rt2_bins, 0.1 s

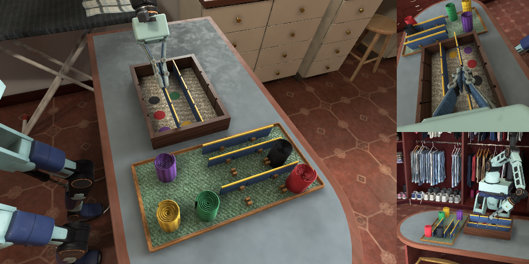R 521 157 93, 10 -68 -72, -99 -15 0, 2. Base. Camera 507 -398 567, 14 58 -80, 98 -19 3

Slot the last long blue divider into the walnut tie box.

0 128 128 126 128 128 128 255 128 128 128
